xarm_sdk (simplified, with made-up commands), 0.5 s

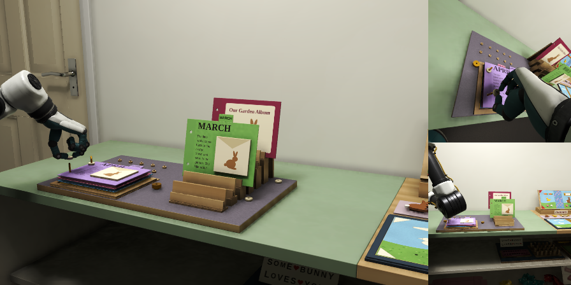R 283 -368 83, 0 0 -100, 74 -67 0, 4, tips 18 33 106, 18 59 108, 6 44 68, -10 41 61, -22 40 55. Base. Camera -805 -976 400, 95 20 -23, 20 -98 -1
arm.set_servo_cartesian([283.2, -367.7, 82.8, 179.7, 0.1, 47.9])
arm.set_gripper_position(33)
arm.move_thumb(17.5, 32.7, 106.1)
arm.move_index(18.3, 58.7, 107.7)
arm.move_middle(6.4, 44.1, 68.0)
arm.move_ring(-9.5, 40.8, 61.1)
arm.move_little(-21.5, 40.4, 55.1)
base.move(0.0, 0.0, 0.0)

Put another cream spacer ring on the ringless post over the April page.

arm.set_servo_cartesian([283.5, -365.0, 81.6, 179.9, 0.1, 47.9])
arm.set_gripper_position(12)
arm.move_thumb(17.3, 33.6, 105.3)
arm.move_index(19.1, 55.7, 106.3)
arm.move_middle(6.4, 44.2, 68.0)
arm.move_ring(-9.6, 41.0, 61.0)
arm.move_little(-21.3, 40.4, 55.0)
